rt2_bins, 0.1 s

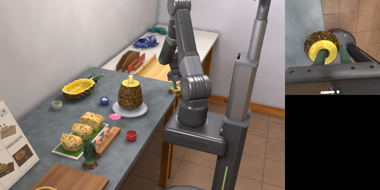R 223 -378 869, -23 1 -97, -97 1 23, 33. Base. Camera -180 1444 1807, 29 -83 -47, -93 -35 4

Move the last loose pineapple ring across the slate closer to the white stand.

0 128 128 128 127 128 128 145 128 128 128
